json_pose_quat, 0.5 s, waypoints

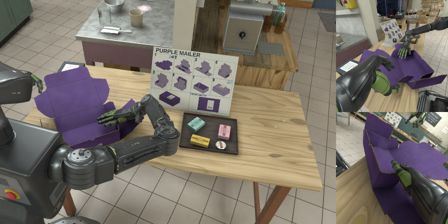R 469 -127 5, -19 18 -97, -7 98 20, 29, tips 57 103 75, 27 141 101, 4 153 102, -18 145 97, -40 123 85. L 393 228 195, -28 -50 -82, -77 63 -12, 52, tips 15 -14 124, 24 -80 125, 7 -81 125, -10 -40 66, -22 -39 60. Base. Camera -376 -567 1051, 70 17 -70, 28 -96 5
{"right": {"position": [0.469, -0.127, 0.005], "rotation": [0.091, 0.046, -0.990, -0.096], "gripper": 0.029, "thumb": [0.057, 0.103, 0.075], "index": [0.027, 0.141, 0.101], "middle": [0.004, 0.153, 0.102], "ring": [-0.018, 0.145, 0.097], "little": [-0.040, 0.123, 0.085]}, "left": {"position": [0.393, 0.228, 0.195], "rotation": [0.243, 0.393, -0.868, 0.180], "gripper": 0.052, "thumb": [0.015, -0.014, 0.124], "index": [0.024, -0.080, 0.125], "middle": [0.007, -0.081, 0.125], "ring": [-0.010, -0.040, 0.066], "little": [-0.022, -0.039, 0.060]}, "base": [0.000, 0.000, 0.000]}

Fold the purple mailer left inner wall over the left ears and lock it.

{"right": {"position": [0.470, -0.128, 0.002], "rotation": [0.091, 0.046, -0.990, -0.097], "thumb": [0.056, 0.103, 0.075], "index": [0.027, 0.143, 0.097], "ring": [-0.018, 0.145, 0.098], "little": [-0.040, 0.122, 0.086]}, "left": {"position": [0.407, 0.144, 0.153], "rotation": [0.195, 0.299, -0.934, 0.026], "index": [0.024, -0.079, 0.125], "middle": [0.006, -0.081, 0.125], "ring": [-0.010, -0.041, 0.066], "little": [-0.021, -0.039, 0.060]}}
